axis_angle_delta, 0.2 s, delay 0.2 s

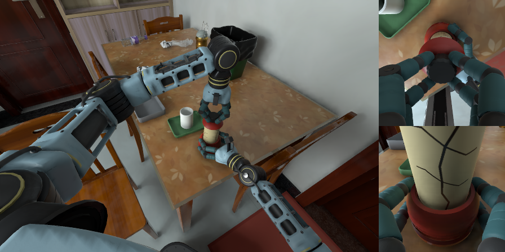R 527 139 35, 50 83 -24, 85 -52 0, 67, tips 19 -40 131, 19 44 132, -19 51 131, -19 -49 131. L 528 137 174, 0 -1 -100, 24 -97 1, 17, tips 20 16 130, 19 -18 131, -19 -15 130, -19 14 130. Base. Head 26 48. Camera 124 35 578, 60 29 -74, 44 -90 0

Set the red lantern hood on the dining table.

right position: -0.1 0.0 -0.3; rotation: -0.89 -0.36 0.28 0.4; gripper: 5.2; thumb: -0.3 2.9 -0.6; index: 0.8 -4.9 -1.6; middle: 1.1 -5.5 -1.4; ring: 1.1 5.5 -1.6
left position: -0.8 0.9 3.5; rotation: 0.01 0.03 -1.00 1.3; gripper: 0.2; thumb: -0.2 -2.8 -1.5; index: 0.1 4.2 -2.9; middle: 0.1 3.7 -2.6; ring: 0.1 -3.8 -2.7
base: 0.0 0.0 0.0
